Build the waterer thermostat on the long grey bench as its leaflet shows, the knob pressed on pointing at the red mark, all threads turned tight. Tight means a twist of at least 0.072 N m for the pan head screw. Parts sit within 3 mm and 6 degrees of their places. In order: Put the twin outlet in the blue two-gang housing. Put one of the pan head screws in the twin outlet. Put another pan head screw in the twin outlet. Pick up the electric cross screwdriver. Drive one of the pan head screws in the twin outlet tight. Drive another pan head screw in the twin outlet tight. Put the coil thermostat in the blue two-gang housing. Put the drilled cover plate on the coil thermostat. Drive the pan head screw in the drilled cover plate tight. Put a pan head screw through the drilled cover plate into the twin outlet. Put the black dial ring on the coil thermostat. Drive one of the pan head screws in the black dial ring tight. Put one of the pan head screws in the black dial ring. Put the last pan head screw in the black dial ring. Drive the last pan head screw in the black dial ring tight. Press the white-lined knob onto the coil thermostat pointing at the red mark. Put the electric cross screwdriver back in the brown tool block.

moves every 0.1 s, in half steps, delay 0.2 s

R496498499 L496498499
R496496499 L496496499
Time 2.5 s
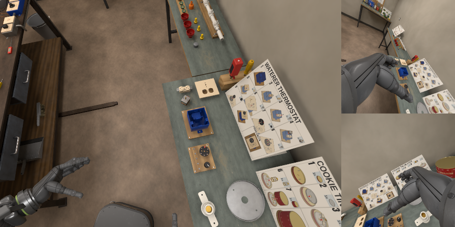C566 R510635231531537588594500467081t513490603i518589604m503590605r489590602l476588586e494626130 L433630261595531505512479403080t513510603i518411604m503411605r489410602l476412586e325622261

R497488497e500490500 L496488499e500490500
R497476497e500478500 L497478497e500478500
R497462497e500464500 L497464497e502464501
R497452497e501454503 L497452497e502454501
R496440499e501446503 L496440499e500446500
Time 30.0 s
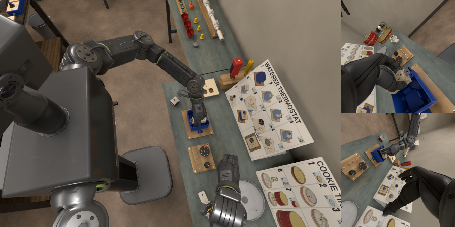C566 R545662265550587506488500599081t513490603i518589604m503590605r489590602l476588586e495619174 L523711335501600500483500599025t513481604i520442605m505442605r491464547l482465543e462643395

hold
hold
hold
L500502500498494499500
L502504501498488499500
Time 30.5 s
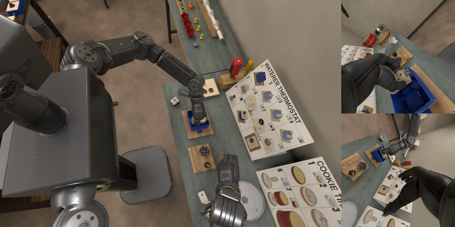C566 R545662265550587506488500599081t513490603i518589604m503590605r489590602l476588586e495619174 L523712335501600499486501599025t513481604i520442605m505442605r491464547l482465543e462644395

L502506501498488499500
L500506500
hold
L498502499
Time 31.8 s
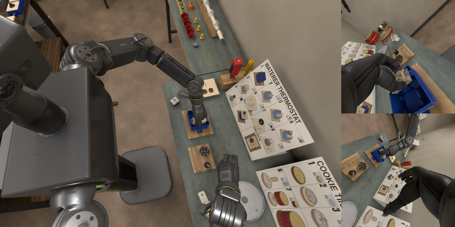C566 R545662265550587506488500599081t513490603i518589604m503590605r489590602l476588586e495619174 L524714335501600498480503598026t512482604i520443605m505443605r491464547l482465543e462645394

L493522502
hold
hold
L493516502
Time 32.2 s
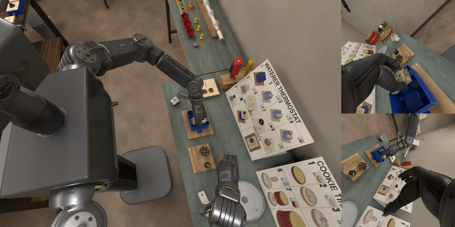C566 R545662265550587506488500599081t513490603i518589604m503590605r489590602l476588586e495619174 L524715335502600498480503598026t512483604i520443605m505443604r491464547l482465543e462646394

L492512504
L492506504
L493502502
L493498502
L493492502
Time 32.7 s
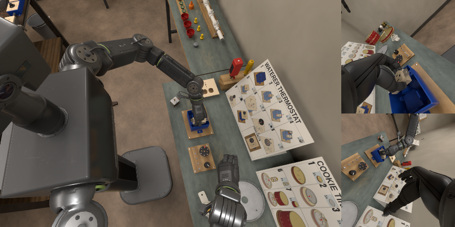C566 R545662265550587506488500599081t513490603i518589604m503590605r489590602l476588586e495619174 L524715335502600498480503598027t512483604i520443606m505443604r491464547l482465543e462646394

L493486502
L494482500i498513496m500510496
L496480501
L498484499
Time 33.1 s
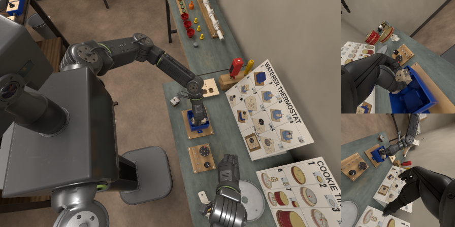C566 R545662265550587506488500599081t513490603i518589604m503590605r489590602l476588586e495619174 L524714335501600498480502598026t512482605i520442606m505443605r491464547l482465543e461645395

L498488499
hold
hold
hold
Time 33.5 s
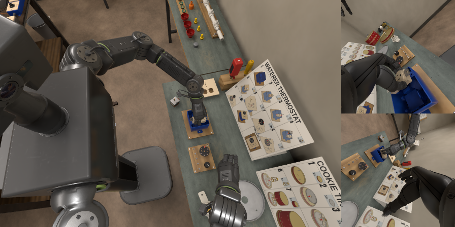C566 R545662265550587506488500599081t513490603i518589604m503590605r489590602l476588586e495619174 L523711335501600498480502598026t512482605i520443606m505443605r491464547l482465543e461644395

hold
L498500499499498496500
L496502499499496489500
L496504499498494487500
L494504498499492485500
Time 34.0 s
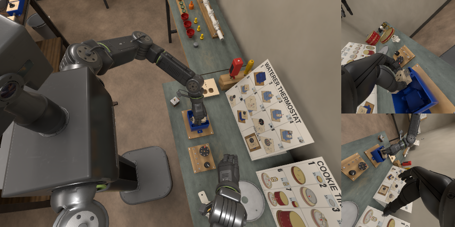C566 R545662265550587506488500599081t513490603i518589604m503590605r489590602l476588586e495619174 L524711335501600498480502598026t512482605i520443606m505443605r491464547l482465543e461644396

L496504499499492485500
L496504499499492483500
L496504499499494483500t502477493i499511496m499511495
L496504499499494485500
